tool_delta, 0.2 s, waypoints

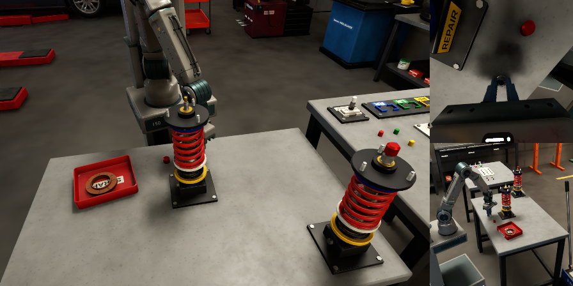R -54 601 720, 0 100 1, -73 -1 68, 18. Base. Camera 618, 0 62 79, 100 0 0

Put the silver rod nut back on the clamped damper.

R501500467500500500482 B500500500
